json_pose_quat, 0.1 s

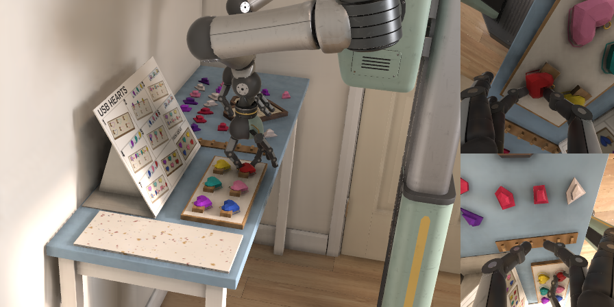R 425 -331 892, -7 15 -99, -100 1 7, 19, tips 0 -19 144, 23 103 129, 0 18 146, -23 99 132. L 352 -118 835, -4 -4 -100, 86 50 -6, 21, tips 0 18 144, 23 -78 145, 0 -21 147, -23 -78 145. Base. Camera 76 1500 1669, 17 -88 -44, -97 -22 5
{"right": {"position": [0.425, -0.331, 0.892], "rotation": [0.028, -0.701, 0.709, 0.076], "gripper": 0.019, "thumb": [0.000, -0.019, 0.144], "index": [0.023, 0.103, 0.129], "middle": [0.000, 0.018, 0.146], "ring": [-0.023, 0.099, 0.132]}, "left": {"position": [0.352, -0.118, 0.835], "rotation": [0.008, -0.498, -0.866, 0.029], "gripper": 0.021, "thumb": [0.000, 0.018, 0.144], "index": [0.023, -0.078, 0.145], "middle": [0.000, -0.021, 0.147], "ring": [-0.023, -0.078, 0.145]}, "base": [0.000, 0.000, 0.000]}

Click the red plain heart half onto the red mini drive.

{"right": {"position": [0.424, -0.330, 0.893], "rotation": [0.027, -0.701, 0.709, 0.075], "thumb": [0.000, -0.019, 0.145], "middle": [0.000, 0.017, 0.147], "ring": [-0.023, 0.104, 0.128]}, "left": {"position": [0.351, -0.108, 0.833], "rotation": [0.013, -0.499, -0.866, 0.021], "gripper": 0.006, "thumb": [0.000, 0.007, 0.139], "middle": [0.000, 0.005, 0.138]}}
